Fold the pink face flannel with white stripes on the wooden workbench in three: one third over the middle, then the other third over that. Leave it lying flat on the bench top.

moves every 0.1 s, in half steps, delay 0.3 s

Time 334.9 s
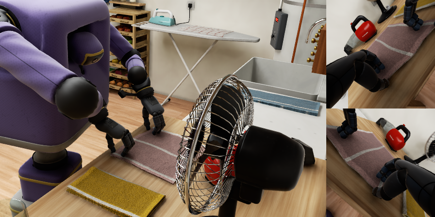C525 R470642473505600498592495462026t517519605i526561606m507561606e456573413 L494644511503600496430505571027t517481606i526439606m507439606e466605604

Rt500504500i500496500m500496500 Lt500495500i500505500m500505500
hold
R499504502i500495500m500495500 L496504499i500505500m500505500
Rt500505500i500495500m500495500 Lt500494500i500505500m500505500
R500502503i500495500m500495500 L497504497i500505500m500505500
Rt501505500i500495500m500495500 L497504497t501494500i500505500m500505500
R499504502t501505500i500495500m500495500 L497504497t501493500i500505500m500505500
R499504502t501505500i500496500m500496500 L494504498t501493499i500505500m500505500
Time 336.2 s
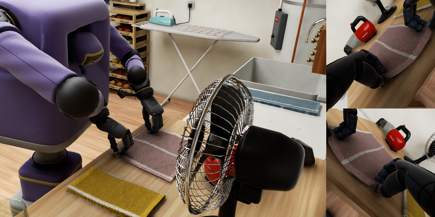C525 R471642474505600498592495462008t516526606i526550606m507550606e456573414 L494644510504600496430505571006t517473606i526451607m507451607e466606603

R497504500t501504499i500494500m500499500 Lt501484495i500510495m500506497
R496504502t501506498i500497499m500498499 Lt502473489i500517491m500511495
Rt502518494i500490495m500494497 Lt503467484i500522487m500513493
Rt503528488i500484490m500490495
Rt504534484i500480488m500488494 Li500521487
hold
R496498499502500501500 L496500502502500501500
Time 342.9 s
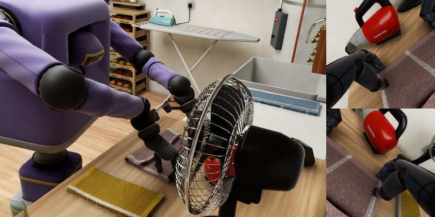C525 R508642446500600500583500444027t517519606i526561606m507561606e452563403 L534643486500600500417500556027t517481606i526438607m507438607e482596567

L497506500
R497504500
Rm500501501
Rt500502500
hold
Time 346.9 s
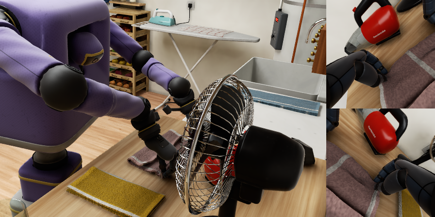C525 R508641447501600499583499444000t517531606i526543607m507543607e452563403 L534643485500600500418500557000t517470606i526456607m507456607e482597567

R452468533482500475500 L455470535483500473500
R449486533479500475500e528512542 L454486537482500472500
R449500533481500473500e535512555 L454498537482500472500
R452510533481500473500e536518566 L454512537483498473500i500520487
R454518530482500475500e532528574 L453520534484498476500
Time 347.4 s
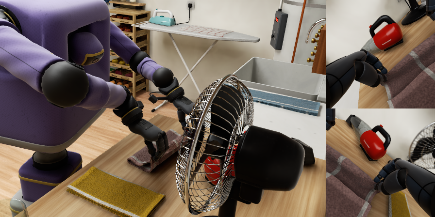C525 R499631452519597487580477445000t517531606i526543607m507544607e453562404 L525633492519597487419523555000t517469606i526456607m507456607e476603582

R461518525487500481500e528520570 L463520526487500481500
R472514518490500487500e536486582 L473518519492500485500
R486506507e527474564 L488510511495500491500
R496500502497502497500e511486527 L496504505
R497500497500502500500e502498504
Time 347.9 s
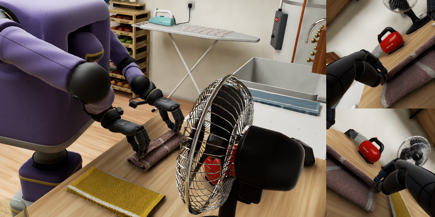C525 R488634460540587473572451451000t517531606i526544607m507544607e462567422 L514635500540588473427548549000t517469606i526455607m507455607e461612596

hold
hold
hold
Rt504531485i500481488 L503498503m500512494
R494498501500500503500t502518492i500492494m500499498 Lt502482493i500508494m500501498
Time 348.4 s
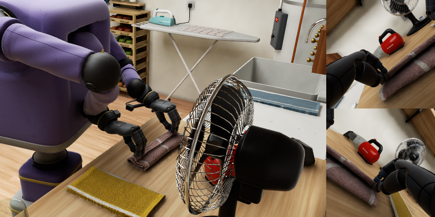C525 R487635461543585470570447452000t517531606i526544607m507544607e466563431 L512637501543585470429552548000t517469606i526455607m507455607e458613598

R494496501502500507500t500492500i500516500m500515501 L502496504505500504500t500508500i500485500m500485500
R494496501505500509500t500473500i500527500m500531500 L499496504506500508500t500526500i500473500m500469500
R493496502508500512500t500468500i500532500m500528500 L496496505508500512500t500532500i500468499m500470500
R491496505510500513500t500476499m500517499 L490496502510500513500t500524500i500479499m500481499
R488496508511500515500t500490499i500510499m500510499 L486494504511500515500t500510499i500491499m500491499
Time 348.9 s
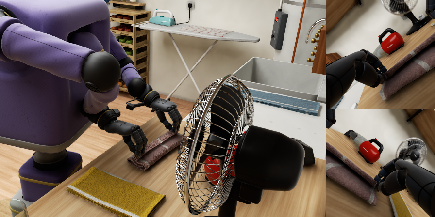C525 R486635461541587471572450451005t517530606i526551607m507551607e466563430 L512637502542586472429550549006t517470605i526448607m507448607e458613598

R483496511511500515500 L481496510511500515500
R473490517510500513500 L472492518511502515500e515484513
R465482517510498516500 L469484524510502516500
R472452503513498522500 L488452524513502519500
R484426479516496524500 L512424520516504524500
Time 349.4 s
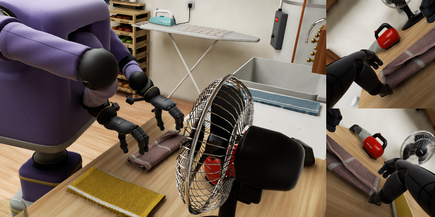C525 R482635463529593479577464447060t517502606i526578607m507578607e465560426 L509636504530593480423536553059t517497606i526422607m507422607e462610598

R501418459515490523500 L532416511518510523500
R511426452513484522500 L543424505516516521500
R512444461510486516500 L537440500511516517500
R506462474507490511500 L524460499507512511500
R502480488 L512480502
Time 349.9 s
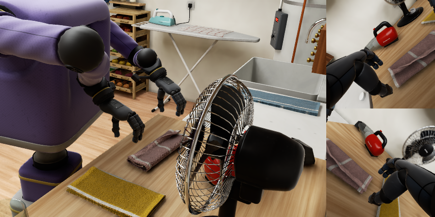C525 R478619459511599492585487449060t517502606i526578607m507578607e460545412 L511621509511599493421513560060t517497605i526422607m507422607e473601599

R500490497502498501500 L503492503502500501500
hold
L496498499500500500500
hold
L497498500
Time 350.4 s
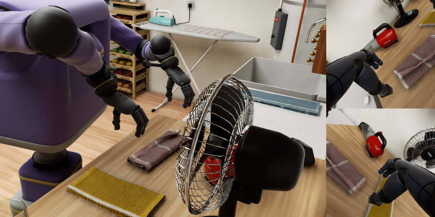C525 R480613455504600498589495454060t517502606i526578607m507578607e450535400 L516615510504600497425505566060t517497605i526422607m507422607e481593597

hold
L497500500
hold
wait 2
L499504494505500504500
L499512489508500509500
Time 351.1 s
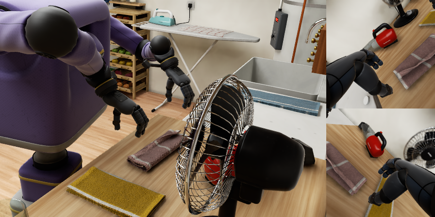C525 R480613454504600498589495454060t517502606i526578607m507578607e450535400 L516615509504600497425505566060t517497605i526422607m507422607e481593596

L498520483513500516500
L498528477519500521500
L496532473522500524500
L496536473521500525500
L495546478519500524500
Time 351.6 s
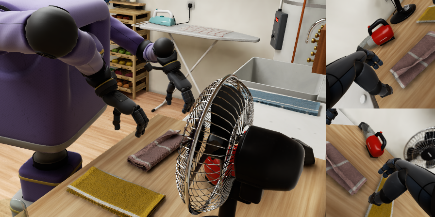C525 R480613455504600498589495454060t517502606i526578607m507578607e450535400 L516619507495600505425493566060t517497605i526422607m507422607e483593592

L493554484516500518500
L491548492509500511500
L489534501e497506495
L484518510
L477504518
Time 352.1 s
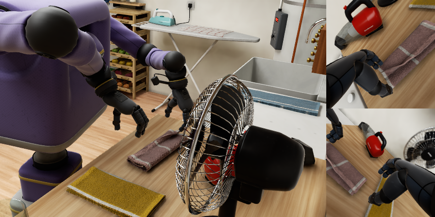C525 R480613454504600498589495454060t517502606i526578607m507578607e450535400 L515631501475594522429467562060t517497605i526422607m507422607e485593577

L471498522
L467498524
L467496524
L466492521
L468486523
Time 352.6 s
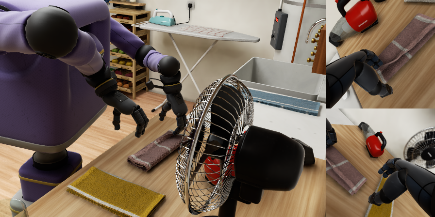C525 R480613454504600498589495454060t517502606i526578607m507578607e450535400 L509635505474594522429466562060t517497605i526422607m507422607e483595580

L471480520
L479468516
L488456511498500496500
L505448509492500488500
L516450508484502482500
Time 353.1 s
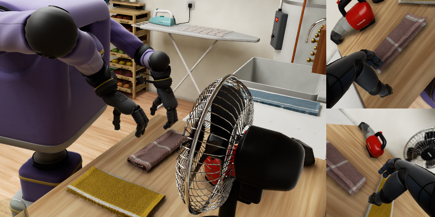C525 R480613454504600498589495454060t517502606i526578607m507578607e450535400 L501632510474594522429466562060t517497605i526422607m507422607e481596587

L525456511480500478500
L526464509479500475500
L528470507481500476500
L525474505483500480500
L517480504486500486500
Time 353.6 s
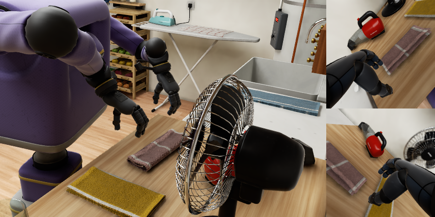C525 R480613454504600498589495454060t517502606i526578607m507578607e450535400 L505620512489599510425485565060t517497605i526422607m507422607e482594593

L510486503491500489500
L504492501495500493500
hold
hold
hold
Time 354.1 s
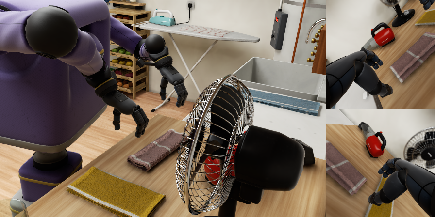C525 R480613455504600498589495454060t517502606i526578607m507578607e450535400 L511615513503600498425504566060t517497605i526422607m507422607e479593600

hold
hold
hold
hold
hold
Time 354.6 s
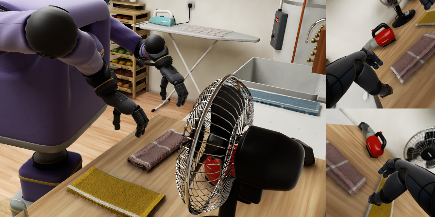C525 R480613455504600498589495454060t517502606i526578607m507578607e450535400 L511615513504600497425505566060t517497605i526422607m507422607e479594601

hold
hold
